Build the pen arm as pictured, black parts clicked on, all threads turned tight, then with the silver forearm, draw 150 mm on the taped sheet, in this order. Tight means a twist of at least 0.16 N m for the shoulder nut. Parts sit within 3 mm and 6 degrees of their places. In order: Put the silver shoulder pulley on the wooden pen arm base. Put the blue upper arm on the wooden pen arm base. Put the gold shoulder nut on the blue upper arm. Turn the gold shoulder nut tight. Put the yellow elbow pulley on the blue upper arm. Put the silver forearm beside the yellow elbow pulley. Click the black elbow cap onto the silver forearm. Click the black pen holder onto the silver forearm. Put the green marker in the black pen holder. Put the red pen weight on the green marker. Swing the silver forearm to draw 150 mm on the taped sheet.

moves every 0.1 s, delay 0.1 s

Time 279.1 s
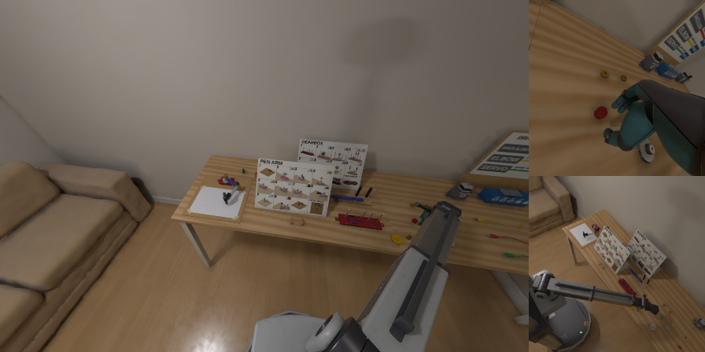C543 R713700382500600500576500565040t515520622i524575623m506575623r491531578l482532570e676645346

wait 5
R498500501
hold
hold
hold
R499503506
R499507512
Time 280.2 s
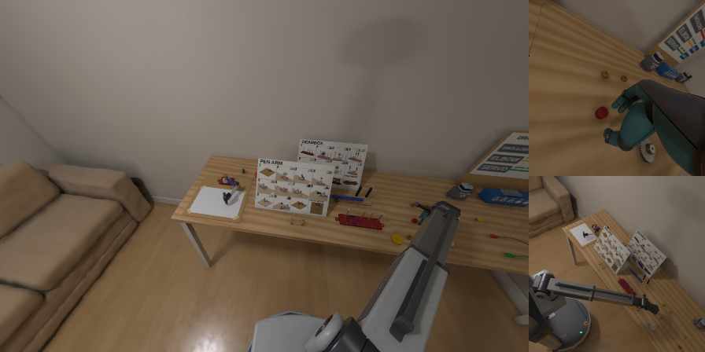C543 R713700382500600500576500565040t515520622i524575623m506575623r491531578l482532570e676645346

R499513515
R499516513
R499516508
R499513504
R499508501
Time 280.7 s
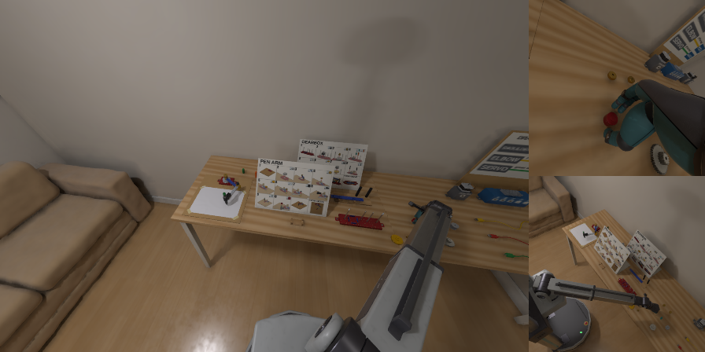C543 R713707387500600499576501565040t515520622i524575623m506575623r491531578l482532570e676652351

hold
hold
hold
Rt500504500i500497500m500497500
Rt500505500i500496500m500495500
Rt500505500i500496500
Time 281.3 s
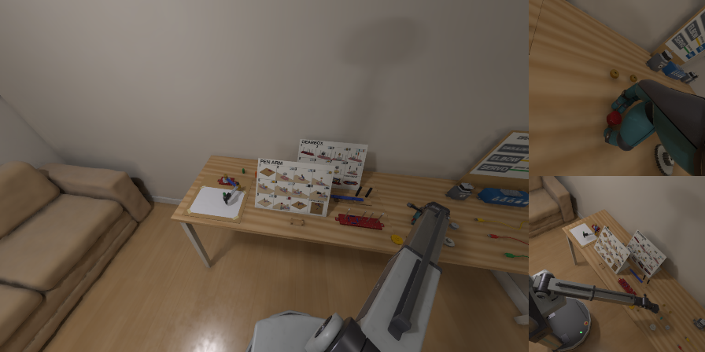C543 R712709387500600500576500565035t515523622i524573623m506573623r491531578l482532570e676652351

Rt500504500i500496500m500495500
Rt500504500i500496500m500495500
Rt500504500i500496500m500495500
Rt500504500i500496500m500495500
Rt500504500i500496500m500495500
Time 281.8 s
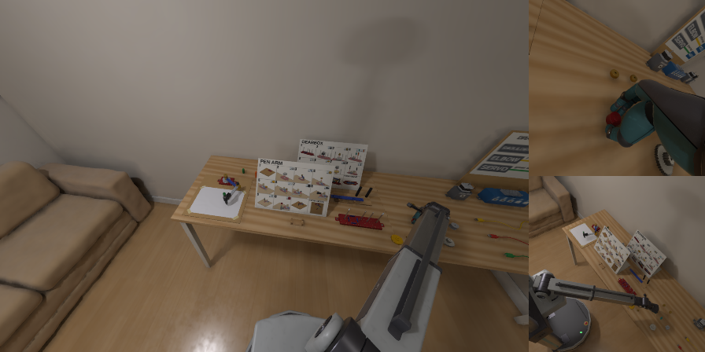C543 R712709387500600500576500565023t515528622i524567623m506566623r491531578l482532570e676652351

Rt500499500i500495500m500500499
Ri500495500m500501500
Ri500495499
Rt500506499i500499500m500497500
Rt501512497i499499500m500494499r500499496l501500497
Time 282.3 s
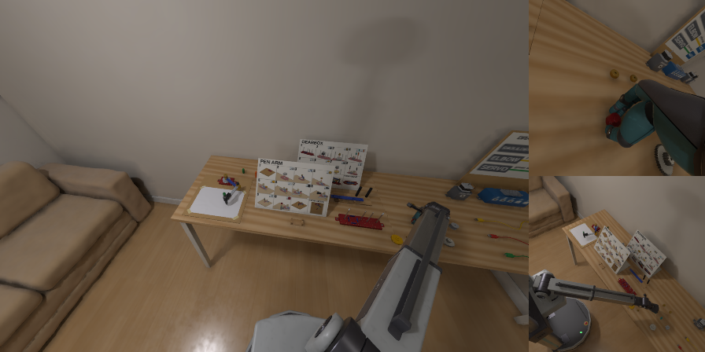C543 R712709387500600500576500565022t515527622i524562623m506566623r491531578l482532570e676652351

Rt501510498i499500500m500495499l502499496
Ri499497499r500499496
Rt501508498i500496499m500495498r500499496l501499496
Rt501510497i500495499m500494497r500499496l501499496
Rr500499496
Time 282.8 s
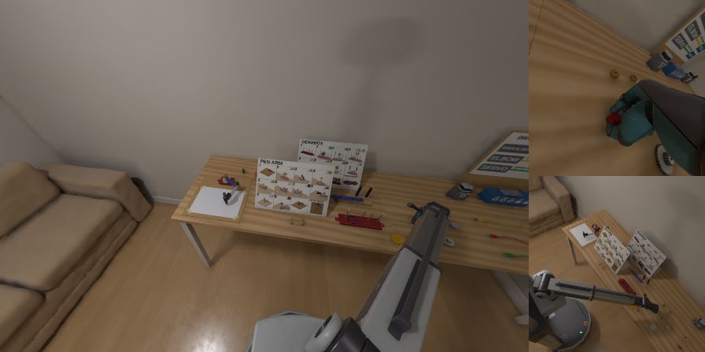C543 R712709387500600500576500565019t515530622i524563623m507565623r492530573l483531564e676652351

Rr500499496l501500496
R500495501i499496499r500499496
R500488500
R498481499r500499496l501500497
R495476497501500500500
